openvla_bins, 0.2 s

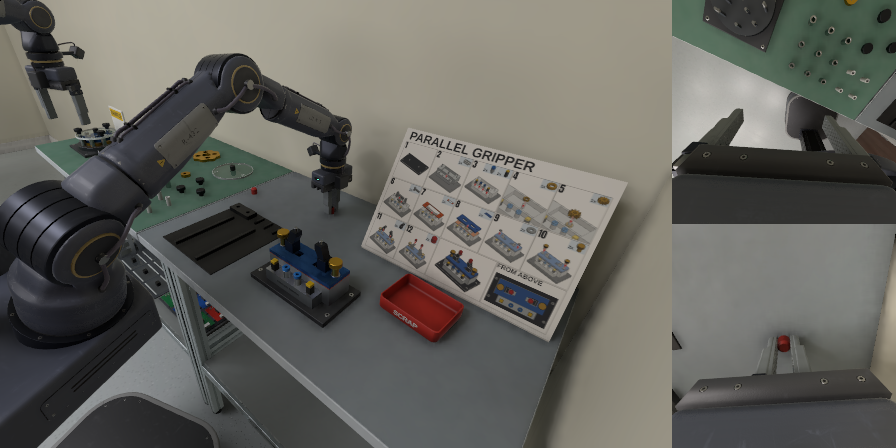R -13 -45 969, -4 85 53, 70 -36 62, 17. L -698 -279 894, -4 85 53, 94 21 -28, 110. Base. Camera 494, 4 -85 -53

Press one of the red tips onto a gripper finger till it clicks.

128 128 128 128 128 128 0 128 128 128 128 128 128 255 128 128 128
